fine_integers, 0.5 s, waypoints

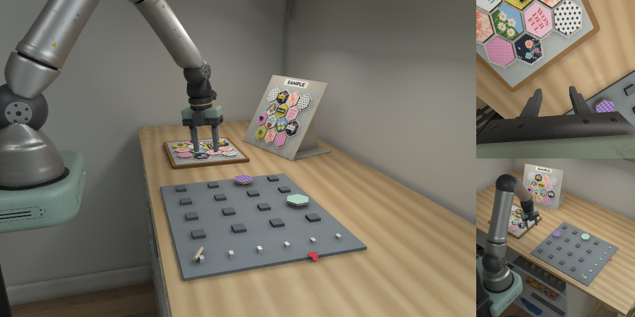R 487 141 894, 8 -4 -100, 86 -50 9, 50. Camera 264 -940 1230, 27 91 -32, 96 -29 0
48657,14076,89374,26576,15329,793,5047

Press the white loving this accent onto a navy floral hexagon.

43256,-4322,89465,29339,6918,2111,5047
